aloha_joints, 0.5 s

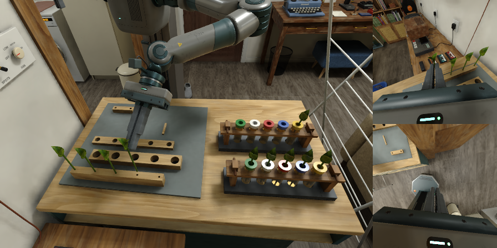R joints 127 38 -86 128 130 -93 92, 373 -141 1260, 0 0 -100, 0 -100 0, 4. L joints 87 67 -94 108 38 -49 -114, 756 440 1063, 82 4 -57, 6 -100 2, 4. Torso joints 749. Base. Camera 998 744 1485, -62 -33 -71, -43 90 -5
[1.521, 1.174, -1.645, 1.879, 0.669, -0.855, -1.992, 0.03, 2.219, 0.663, -1.497, 2.227, 2.265, -1.624, 1.603, 0.03, 0.749, 0.000, 0.000, 0.000]

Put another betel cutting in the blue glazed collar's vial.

[1.562, 1.343, -1.601, 2.035, 0.663, -1.075, -1.889, 0.05, 2.219, 0.663, -1.497, 2.226, 2.265, -1.625, 1.602, 0.05, 0.749, 0.000, 0.000, 0.000]
